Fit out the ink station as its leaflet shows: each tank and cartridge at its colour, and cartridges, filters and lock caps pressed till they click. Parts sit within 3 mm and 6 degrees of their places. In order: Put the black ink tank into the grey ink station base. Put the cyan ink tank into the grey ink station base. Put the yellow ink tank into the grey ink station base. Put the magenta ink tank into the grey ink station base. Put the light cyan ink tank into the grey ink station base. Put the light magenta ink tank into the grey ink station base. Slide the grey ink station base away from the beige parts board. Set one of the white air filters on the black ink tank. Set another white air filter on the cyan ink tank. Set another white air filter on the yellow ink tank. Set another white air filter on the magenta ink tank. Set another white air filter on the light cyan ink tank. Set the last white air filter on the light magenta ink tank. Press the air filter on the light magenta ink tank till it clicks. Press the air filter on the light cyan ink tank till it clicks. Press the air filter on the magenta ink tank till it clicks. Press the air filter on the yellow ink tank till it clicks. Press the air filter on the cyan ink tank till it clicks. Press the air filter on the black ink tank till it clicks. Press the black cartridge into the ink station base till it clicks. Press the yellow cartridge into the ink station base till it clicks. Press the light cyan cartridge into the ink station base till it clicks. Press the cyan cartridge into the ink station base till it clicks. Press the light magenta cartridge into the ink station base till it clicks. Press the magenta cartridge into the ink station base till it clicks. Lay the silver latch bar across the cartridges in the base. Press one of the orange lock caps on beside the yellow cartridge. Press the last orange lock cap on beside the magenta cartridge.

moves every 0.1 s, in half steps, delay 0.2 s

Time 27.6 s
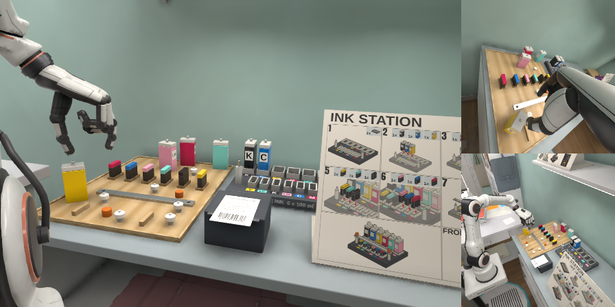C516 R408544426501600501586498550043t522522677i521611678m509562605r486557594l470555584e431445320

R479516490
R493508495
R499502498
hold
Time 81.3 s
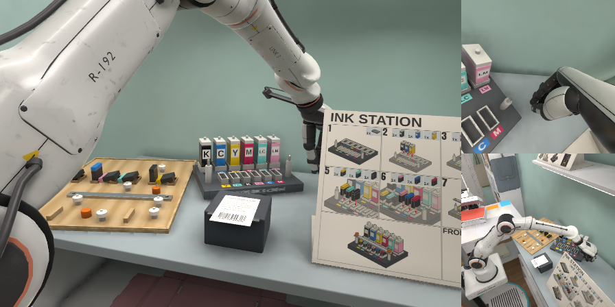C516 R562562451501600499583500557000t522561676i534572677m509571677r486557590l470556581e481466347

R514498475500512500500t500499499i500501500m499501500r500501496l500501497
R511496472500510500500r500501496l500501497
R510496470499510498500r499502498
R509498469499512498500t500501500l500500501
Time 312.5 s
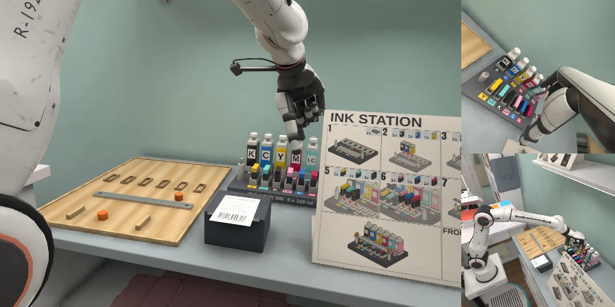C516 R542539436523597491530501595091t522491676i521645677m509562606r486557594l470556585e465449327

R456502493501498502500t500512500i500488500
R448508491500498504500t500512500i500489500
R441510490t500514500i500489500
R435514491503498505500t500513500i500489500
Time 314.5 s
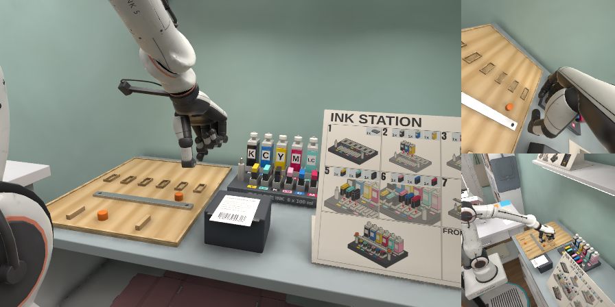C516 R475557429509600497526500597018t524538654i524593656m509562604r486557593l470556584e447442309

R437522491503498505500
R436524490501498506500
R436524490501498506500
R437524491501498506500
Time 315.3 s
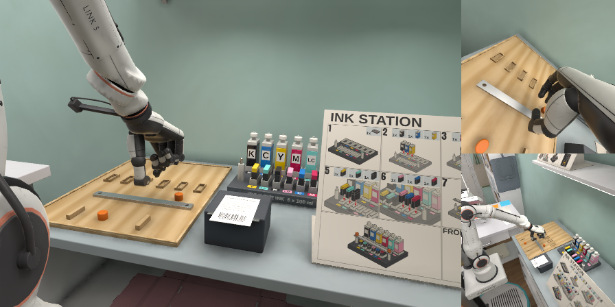C516 R447567426503600500524500597019t524538655i524595656m509562605r486557594l470556585e444442309

R479530495
R487524496
R492520497
R496516497
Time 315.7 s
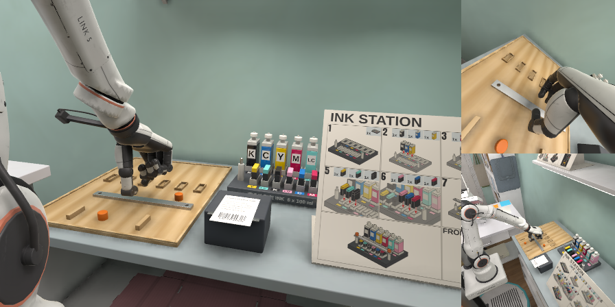C516 R442573425502600500524500597019t524538655i524595656m509562605r486557594l470556585e444442313

R499510498
hold
R501498497
hold
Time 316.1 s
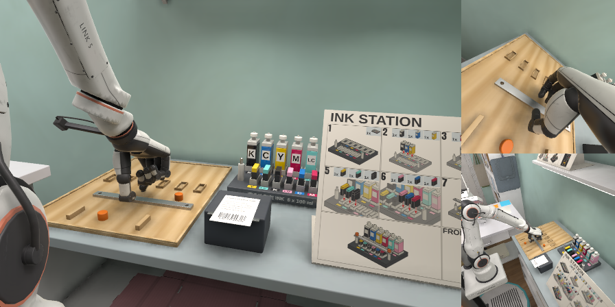C516 R442576425501600500523500597019t524538655i524595656m509562605r486557594l470556585e443443315

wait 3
R502498499
R504498500
hold
hold
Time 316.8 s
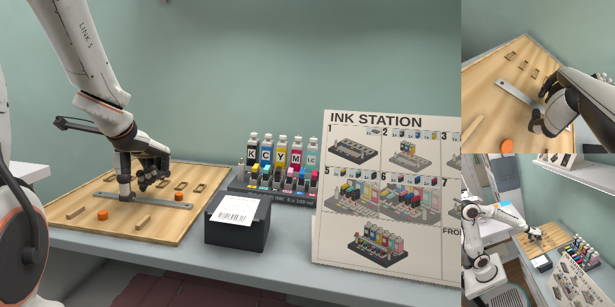C516 R442576425501600500523500597019t524538655i524595656m509562605r486557594l470556585e443443315

hold
R502508499
R504518500
R504522498
R502516499
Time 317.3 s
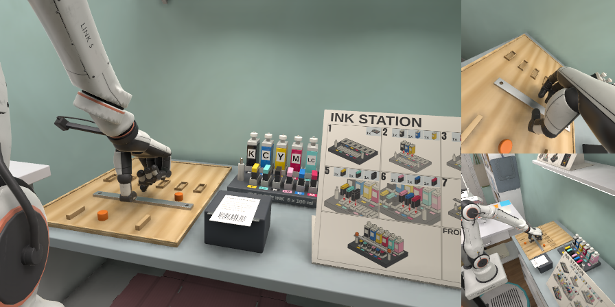C516 R442577425501600500523500597019t524538655i524595656m509562605r486557594l470556585e444443317

R500506500
hold
R501500497
hold
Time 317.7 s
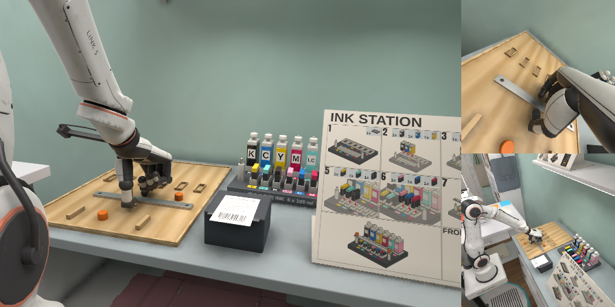C516 R442580425501600500524500597018t524538655i524594656m509562605r486557594l470556585e443444318

Rt501503500i500498501
Rt501506500i500496501
hold
Ri500495501
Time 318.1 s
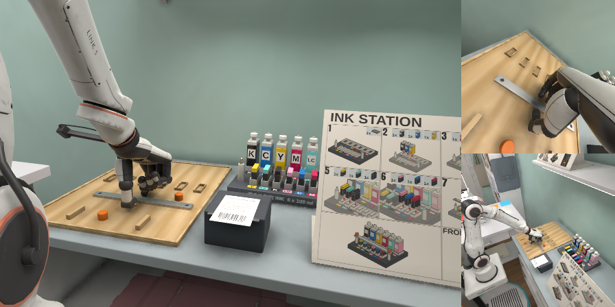C516 R442580425501600500523500597017t524540655i524594656m509562605r486557594l470556585e443444318

Ri501495500
Rt500496499i501495500
Ri500495500
Ri500495501
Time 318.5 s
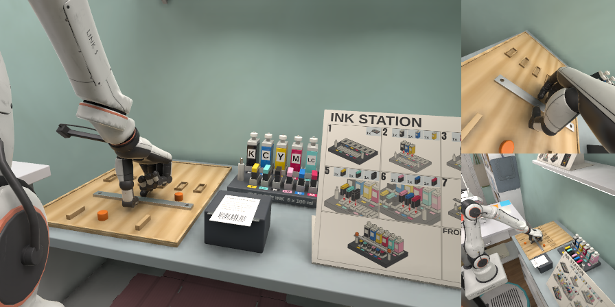C516 R442580425501600500524500597010t525544655i525588656m509562605r486557594l470556585e443444318

hold
Rt500503500i500500499
Rt500506499i500498498m500500499r500500498l500500498
Rt500511497i501494496m500500496r500500496l501500496
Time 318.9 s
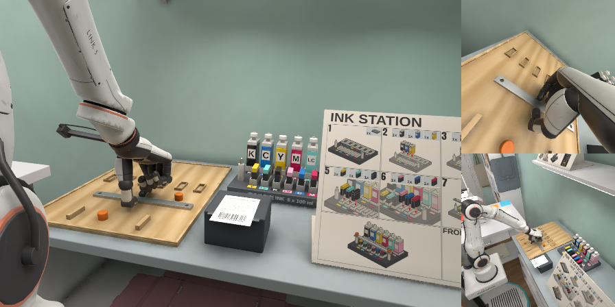C516 R442580425501600500524500597012t525540654i525584657m509562605r486557594l470556585e443444318

Rt501513495i502489495m500499495r500500496
Rt501512496m500500495r500500496l501501496
Rt501513496i502489495m500500495r500500496l501501496
R500492500i502488495m500500496r500500496
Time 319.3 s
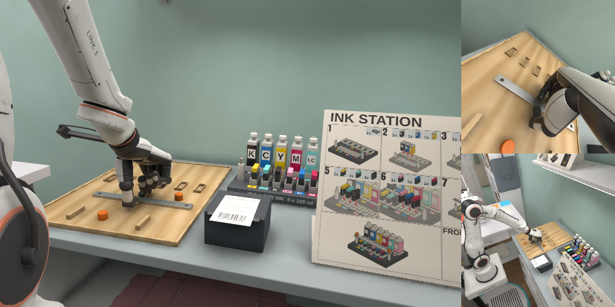C516 R442580425501600500524500597006t525545653i526583655m509561601r486557590l470556581e443444318

R500484500m500500496r500501496l500501497
R502476499m500500496r500501496l500501497
R502470499
R502468499m500500496r500501496l500501497
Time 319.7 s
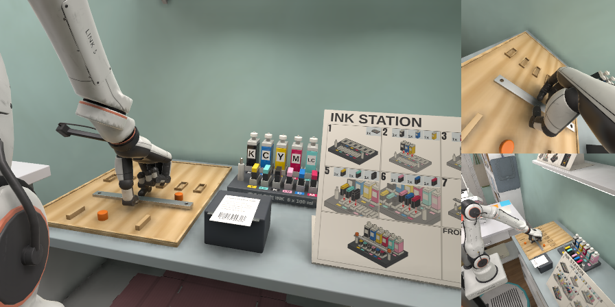C516 R442578425501600500523500597006t524545655i526583656m509562595r486557585l470557577e444443316

R502470499
R500478500m500501497r499502498l500501498
R499486498
R499490498m500502498r499502499l500501499
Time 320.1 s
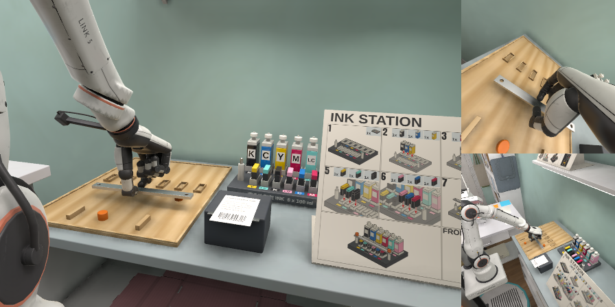C516 R442572425501600500523500597006t524545655i526583656m509562591r486558581l469558574e444442313

hold
R502498499
hold
hold
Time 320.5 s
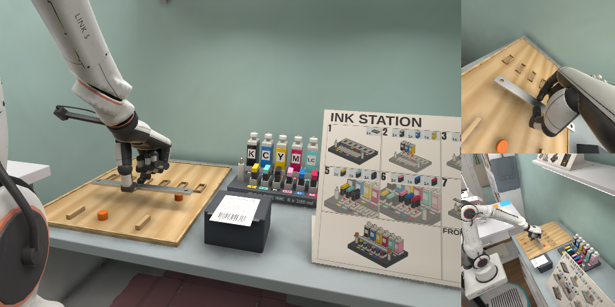C516 R442571425501600500523500597007t524545655i526583656m509564589r486560580l469560573e444442311

hold
R529490503
R559482510
R579478514501502502500
R583478514
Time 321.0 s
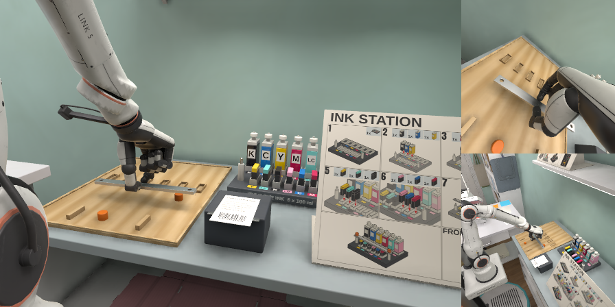C516 R448569426501600500523500597007t524545655i526583656m509564589r486560580l469560573e445442311

R585476517
R590474517502502499500
R597474518
R601472518500502500500
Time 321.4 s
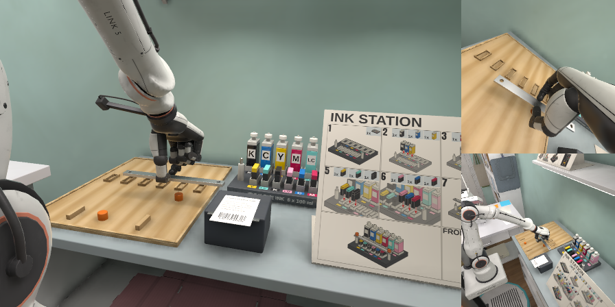C516 R464565430500600500524500597007t524545655i526583656m509564589r486560580l469560573e447442312

R604472519
R608470519499502498500
R609472521
R607474520502502499500
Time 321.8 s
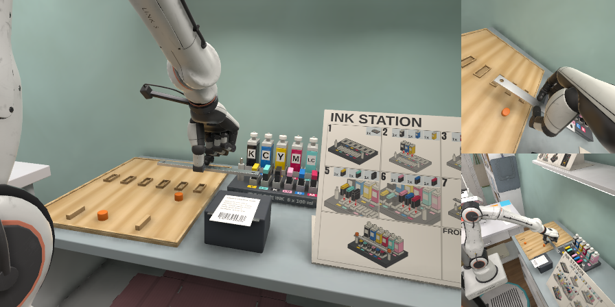C516 R489559435499600499526501597007t524545655i526583656m509564589r486560580l469560573e453444318

R605478521502502499500
R607480520
R604484519501502497500
R602486520502504499500
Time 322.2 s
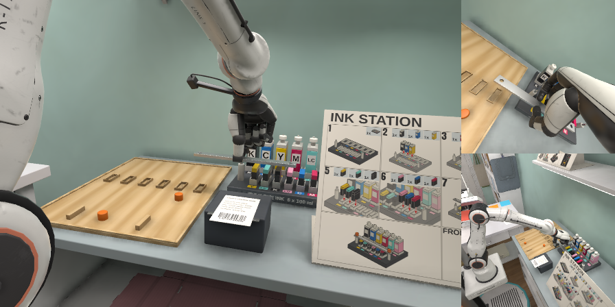C516 R512554440499600499526501597007t524545655i526583656m509564589r486560580l469560573e462447325

R587490516
R572494513
R544502507
R524506503
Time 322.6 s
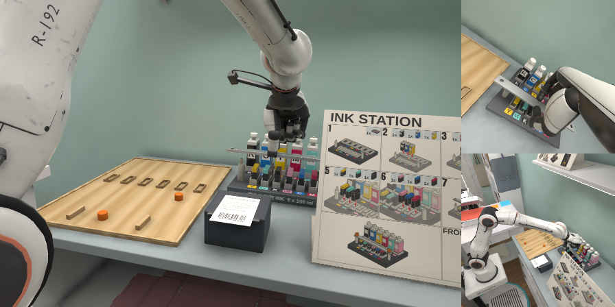C516 R532552443498600500528501596007t524545655i526583656m509564589r486560580l469560573e471453332

R509504500
R502500499
hold
hold
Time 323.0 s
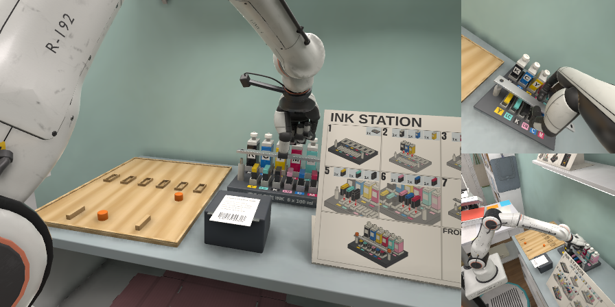C516 R535554444499600500528500596007t524545655i526583656m509564589r486560580l469560573e473454334

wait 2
R499496498
hold
R496496497
R496496497
hold
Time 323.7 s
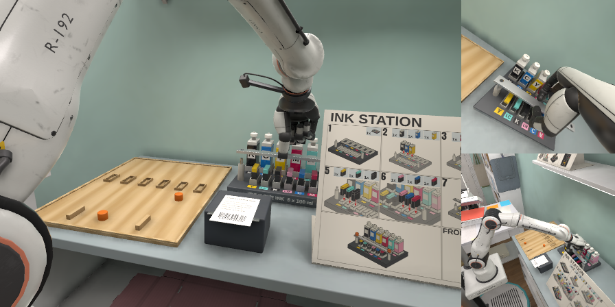C516 R535553444499600500528500596007t524545655i526583656m509564589r486560580l469560573e473454333

hold
R499504498497500499500
R499512498496500500500
R499512498
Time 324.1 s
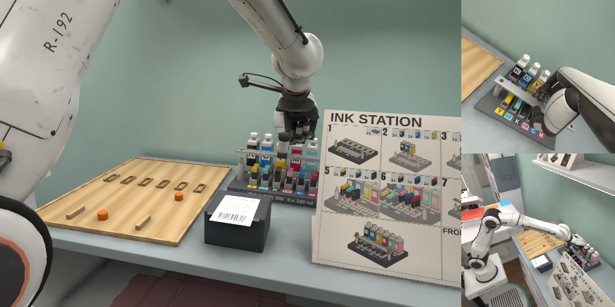C516 R535553444499600500528500596007t524545655i526583656m509564589r486560580l469560573e473454333

R499508498
R499508498
R499510498
R499512498
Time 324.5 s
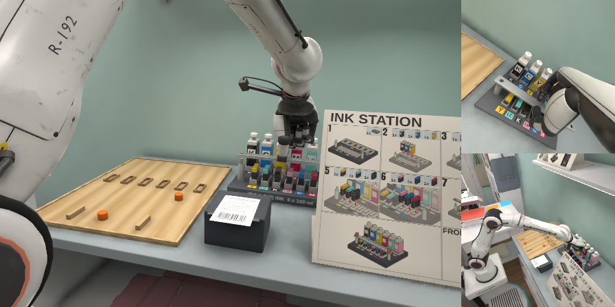C516 R535557444499600498528502596007t524545655i526583656m509564589r486560580l469560573e474455335

R499512498
R499512498
R499512498
R499510498
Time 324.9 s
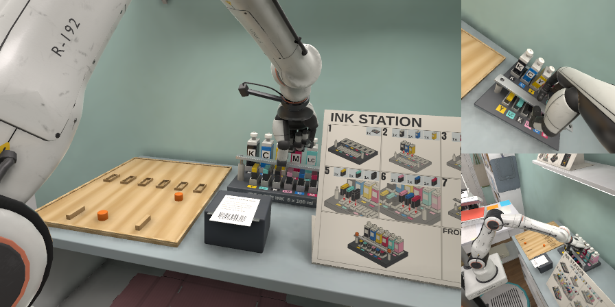C516 R535559444499600498528502596007t524545655i526583656m509564589r486560580l469560573e474456335

R499504498
R499500498
hold
hold
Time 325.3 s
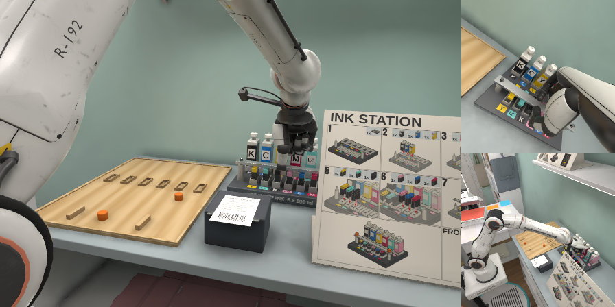C516 R535562444499600498528502596007t524545655i526583656m509564589r486560580l469560573e475456336

hold
Rt502510496i502491496r500501499
R499496498t501503499i501497499
Rt500499500i500501500r500499500
Rt499498500r500499500
Rt499497500i499502500
Rt500497500i500503500
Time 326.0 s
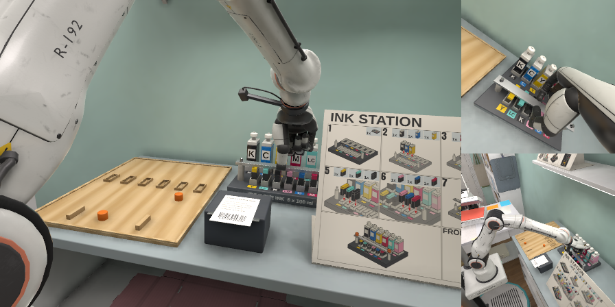C516 R535561444499600498528502596007t525545655i526583657m509564589r486560580l469560572e475456336

Rt500495500i499508500m500499503r500500502l500499502
R498494496t500493500i499510500m500499508r500499505
R498476496t500496500m500497511l501497507
R496458497i499504500m500498510r500498509l502496506
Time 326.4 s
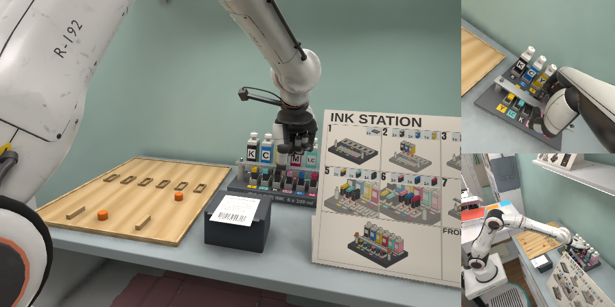C516 R535561444499600498528502596012t524542655i525587656m509564589r486560580l469559573e475456336

R481444494m499500508l501498507
R463442490r500499506l501499506
R456444489m500501503r500500503
R457452490r500500503
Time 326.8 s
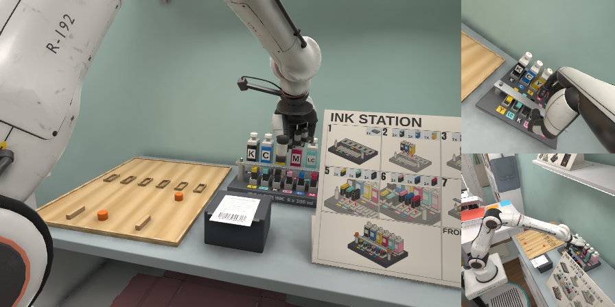C516 R533554444499600499528502596019t524538655i524595657m509561602r486557589l470555580e472454333

R464462491m500500501
R473470491
R484484495
hold
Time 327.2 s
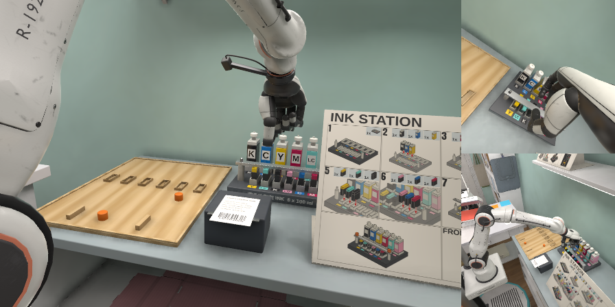C516 R525544442499600499528501596020t524538655i524595657m509562605r486557593l470555585e466449327

R499498498
hold
hold
Rt500497505i500505506m500500506
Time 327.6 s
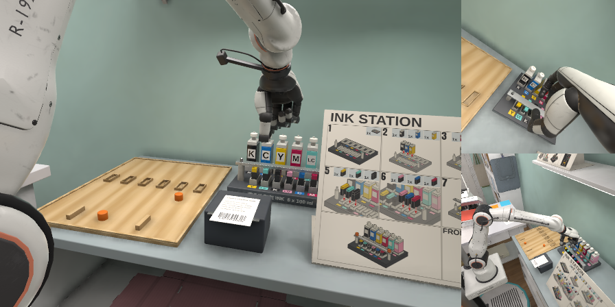C516 R523542441499600498528502596020t524538655i524595657m509562605r486557594l470555585e465448326

Rt500483517i499521518m499503528
Rt501467522i501539521m497532559
Rt499458515i510544512m500576563
Rt498464504i508525503m501574541
Rt497479498i508508500m503548514
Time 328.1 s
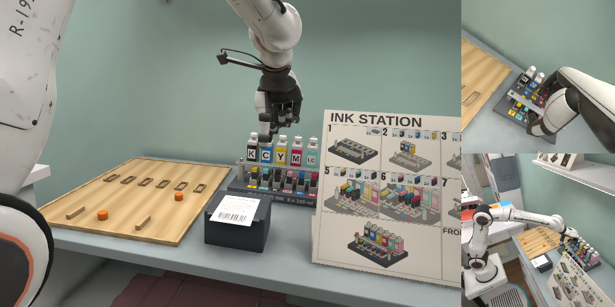C516 R523542441499600498528502596050t525521672i523618675m507566637r486557594l470555585e465448326

Ri503504499m501523500
hold
Rm500507499
Rt500503501i500501500m501500500
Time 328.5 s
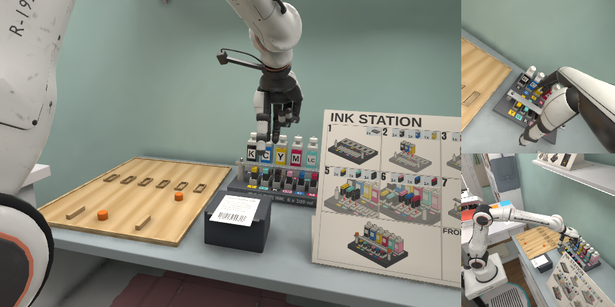C516 R523542441499600498528502596136t522485675i533645678m509645679r486557594l470555585e465448326

R496496497t500511501i500496499m500493500
R491490496500502500500t500516501i500490500m500488500
R486488494t500513500i500489500m500488500
R481490494t499511500i500489500m500488500
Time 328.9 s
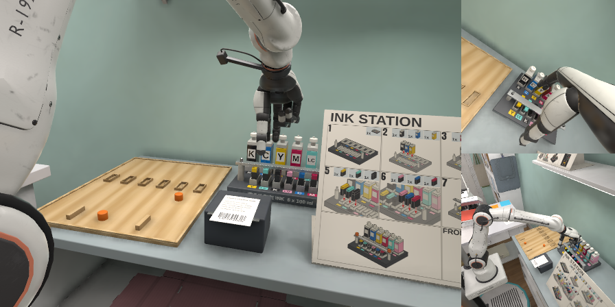C516 R522541441499600498528502596130t522492677i533642678m509644678r486557594l470555585e464448326

R471498492500502500500t499512500i500489500m500488500
R461506489t500515500i500489500m500488500
R453510486502502499500t500513500i500489500m500488500
R450512485502504499500t500511500i500489500m500488500
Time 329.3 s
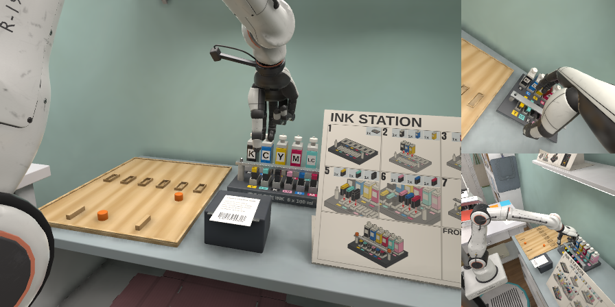C516 R517541440499600498530502595098t521508677i533627678m509628678r486557594l470555585e461446323

R445514485500504500500t500510500i500489500m500488500
R444516486500504500500t500509500i500488500m500488500
R443516484500504500500t500508500i500488500m500488500
R443518484t500508500i500488500m500488500
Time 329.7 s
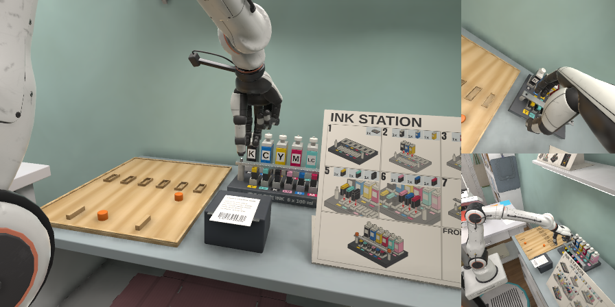C516 R506544437499600499532501595069t521523677i533613678m509613678r486557594l470555585e456444318

R445520485500502500500t500509500i500488500m500488500
R445524485500504500500t500509500i500494500m500495500
R448526486500504500500t500503500i500496500m500496500
R451528487500504500500t500503500m500498500
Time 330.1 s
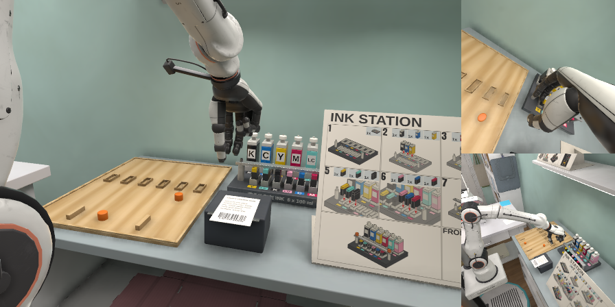C516 R494548434500600500535501594043t521533677i533597678m509598678r486557594l470555585e451443314

R453530488t500502499i500497499m500497499r500500499
R452532486500502500500t501510498i500494499m500494499r500501497l500501497
R455530487500502500500t500501500i501500500m501500500r500500501l500501500
R458528488500502500500m500501501r500500501l500500501
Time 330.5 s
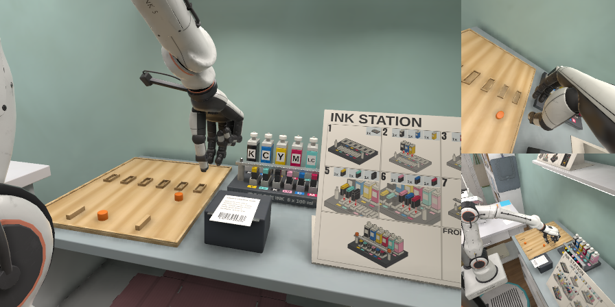C516 R483555432500600500538500593036t521538676i533594678m509595677r486557593l470555584e449442312

R461526490500502500500
R464524491500502500500
R466522490500502500500
R469520491500502500500
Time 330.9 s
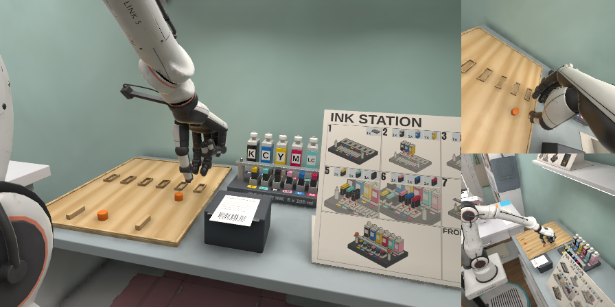C516 R474561430501600500539500592035t521538676i534595678m509595678r486557594l470555585e448442312

R476518492500502500500
R483516493
R488514495
R491512496
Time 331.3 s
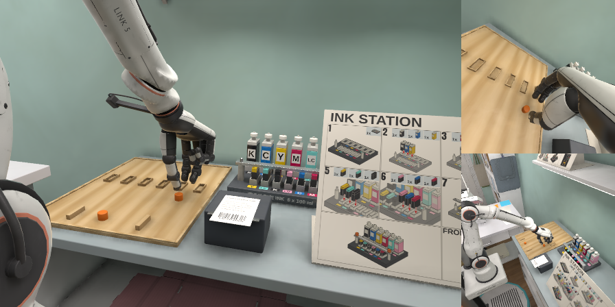C516 R469565429501600500541500591035t521538676i534595678m509595678r486557594l470555585e447442313

R495508498
R499504498
hold
hold
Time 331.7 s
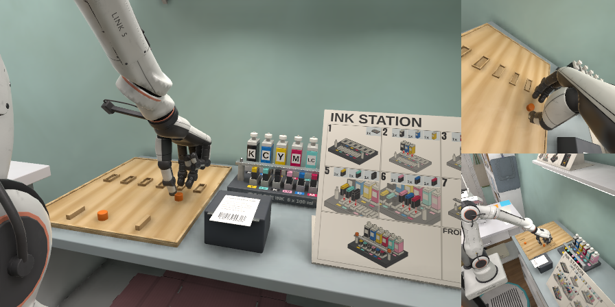C516 R467568428501600500541500591035t521538676i534595678m509595678r486557594l470555585e447443314

hold
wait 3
R502500499500502500500
hold
hold
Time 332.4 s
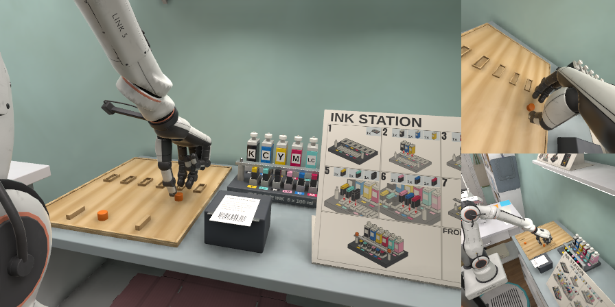C516 R467568428501600500541500591035t521538676i534595678m509595678r486557594l470555585e447443314

hold
R502510499t500503500i500496500m500496500
R502524499t500505500i500495500m500494500
R501528497i499494500
R501520497499500503500t500504500i499494500m500494500
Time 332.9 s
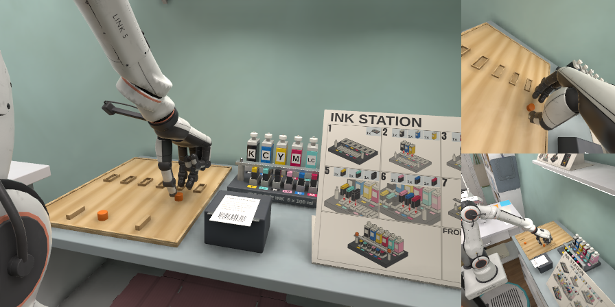C516 R467570428501600500542500591032t521539676i534593678m509593678r486557594l470555585e447443316

R501510497t500504500i500494500m500494500
Ri500494500m500494500
Rt500504500i500494500m500494500
Rt500504500i500494500m500494500
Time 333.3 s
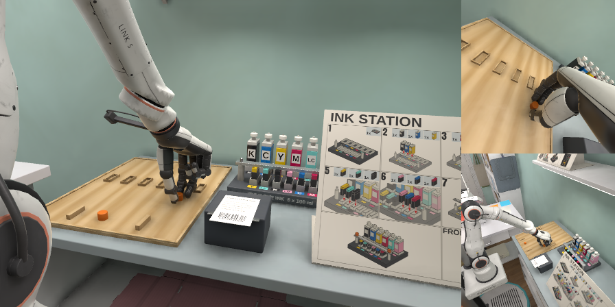C516 R467574428500600499541501591019t521545676i534585678m509585678r486557594l470555585e448444318

Rt500499500i500499499m500494499
R501500497m500494499
R505482502t501505499i499496499m500499499
R515462508t501510498i499494499m500499499r500500497l501500497
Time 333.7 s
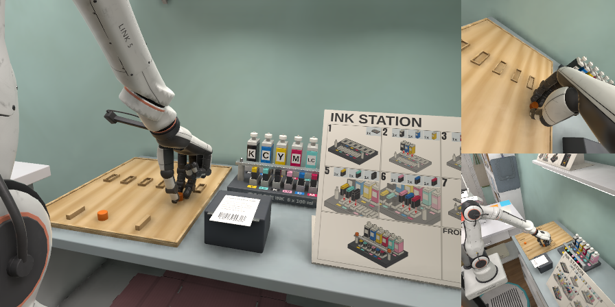C516 R467574428500600499541501591014t521546677i534582679m509579678r486557594l470555585e448444318

R534454519502498499500t501512497i499493499r500500496l501501496
R550458528501494497500t500509498m500498499r500500496
R561458536500494500500m500497499r500500496l501501496
R566454538500494500500t501509498r500500496
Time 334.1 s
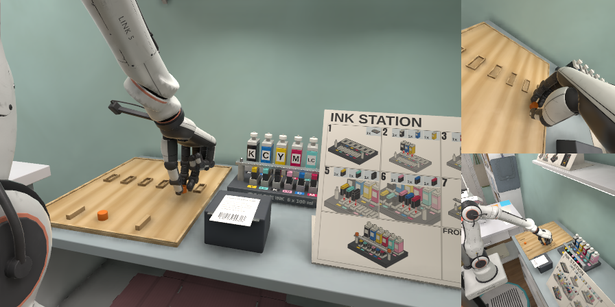C516 R471568430501600500541500591012t521547677i534582679m509579678r486557591l470556582e448443316

R575448541500492500500t502510497i499493497m500496498r500500496l501501497
R578444543502492499500t502511497i498492497r500501496l500501497
R581444544502492499500r500501496l500501497
R580450542502492499500r499501496l500501497
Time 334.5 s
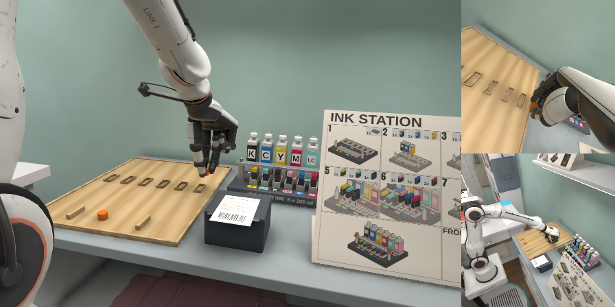C516 R487557440500600499535501594011t520547677i534581679m509578678r486557586l470557578e453445321

R572468540502492499500r499501496l500501497
R560488534502494499500
R540504522501496497500
R522512509r500502499l500501499
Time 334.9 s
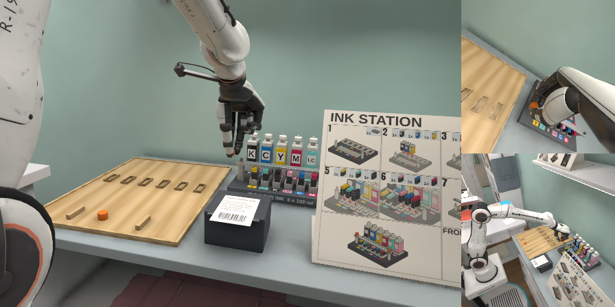C516 R503548450500600499529501596011t520547677i534581678m509578678r486558581l469559574e460449329

R507508501
hold
hold
R499498498502500499500
